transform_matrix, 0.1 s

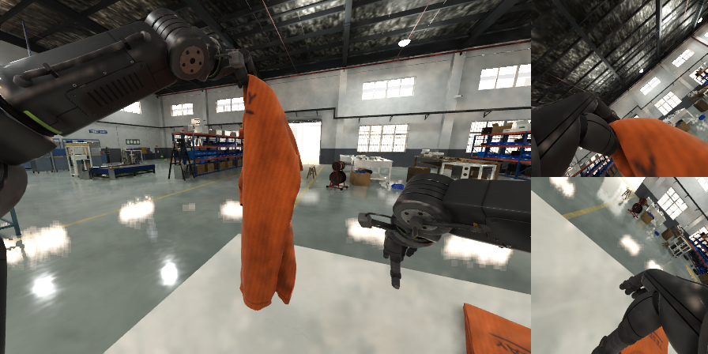R 567 -38 1158, 0 0 -100, 100 0 0, 81, tips 13 -10 103, 18 89 104, 3 90 105, -11 90 102, -24 88 86. L 538 289 1562, 87 1 -50, -50 0 -87, 0, tips 12 -31 105, 18 -44 106, 2 -43 106, -10 -38 103, -24 -40 92. Base. Head 28 10. Camera 136 43 1419, 87 46 -18, 47 -88 0
right matrix: 0.000 1.000 -0.002 0.567 1.000 0.000 0.000 -0.038 0.000 -0.002 -1.000 1.158; gripper: 0.081; thumb: 0.013 -0.010 0.103; index: 0.018 0.089 0.104; middle: 0.003 0.090 0.105; ring: -0.011 0.090 0.102; little: -0.024 0.088 0.086
left matrix: 0.007 -0.499 0.866 0.538 -1.000 0.000 0.007 0.289 -0.003 -0.866 -0.499 1.562; gripper: 0.000; thumb: 0.012 -0.031 0.105; index: 0.018 -0.044 0.106; middle: 0.002 -0.043 0.106; ring: -0.010 -0.038 0.103; little: -0.024 -0.040 0.092
base: 0.000 0.000 0.000
head: 0.487 0.174

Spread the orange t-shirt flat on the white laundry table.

right matrix: 0.000 1.000 -0.002 0.567 1.000 0.000 -0.001 -0.036 -0.001 -0.002 -1.000 1.158
left matrix: 0.006 -0.499 0.866 0.539 -1.000 -0.002 0.006 0.290 -0.002 -0.866 -0.499 1.562; thumb: 0.019 -0.071 0.081; index: 0.015 -0.019 0.093; middle: 0.004 -0.030 0.099; ring: -0.010 -0.039 0.102; little: -0.023 -0.040 0.092
base: -0.005 0.054 0.025
